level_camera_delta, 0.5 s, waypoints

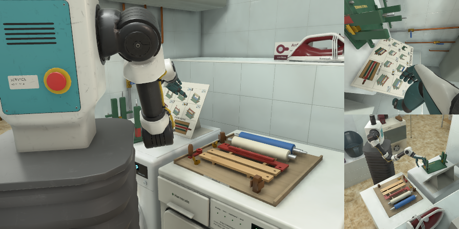R 35 210 1176, 63 66 41, -47 -10 87, 56, tips 15 12 124, 21 82 125, 4 82 125, -12 83 122, -28 85 109. Base. Camera 1306, -1 26 97, 100 2 0

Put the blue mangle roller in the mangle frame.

R646542456502553541501t500499500i500501500m500500500r500501500l500500500 B500500500
